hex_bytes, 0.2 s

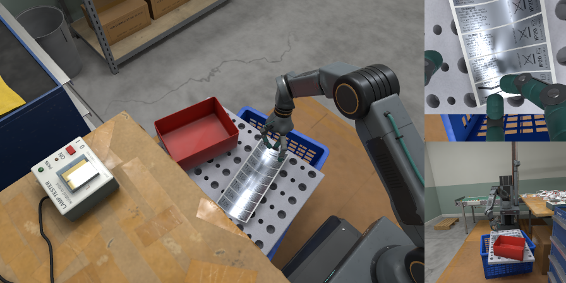R 223 975 559, -6 95 -31, -20 30 93, 45, tips 0 -64 147, 12 7 146, -12 7 146. Camera 1470, 0 86 51, 100 0 0

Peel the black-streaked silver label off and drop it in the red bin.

79982F84E83A6C6579AED800800800800800800800800800
